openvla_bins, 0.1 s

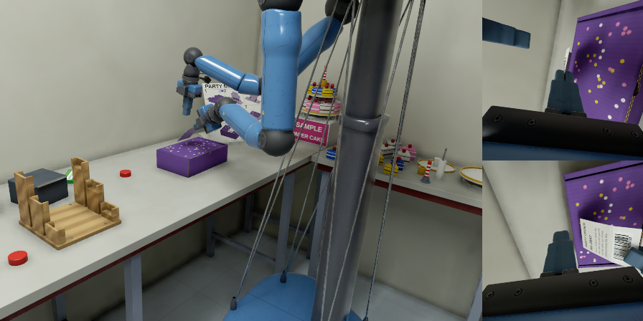R -223 -199 1590, -17 90 41, 81 36 -46, 0. L -166 -134 1505, -51 20 83, 39 92 2, 0. Camera 559, 6 -94 -34

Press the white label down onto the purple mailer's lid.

128 128 128 128 128 128 0 128 128 128 128 128 128 0
